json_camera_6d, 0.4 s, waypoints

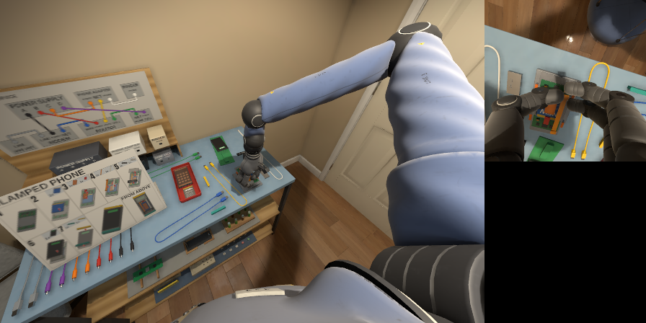R 41 94 782, -1 68 74, -73 50 -47, 1, tips 0 -14 159, 15 7 158, -15 13 161. Base. Head -15 45. Camera 693, 0 -70 -71
{"arm": {"position": [0.041, 0.094, 0.782], "rotation": [0.684, 0.541, -0.489, -0.729, 0.500, -0.467], "gripper": 0.001, "thumb": [0.000, -0.014, 0.159], "index": [0.015, 0.007, 0.158], "middle": [-0.015, 0.013, 0.161]}, "base": [0.000, 0.000, 0.000], "head": [-0.254, 0.788]}

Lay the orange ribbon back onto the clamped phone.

{"arm": {"position": [0.040, 0.103, 0.792], "rotation": [0.684, 0.541, -0.489, -0.729, 0.500, -0.468], "gripper": 0.000, "thumb": [0.000, -0.012, 0.158], "index": [0.015, 0.008, 0.158], "middle": [-0.015, 0.009, 0.158]}, "base": [0.000, 0.000, 0.000], "head": [-0.253, 0.788]}
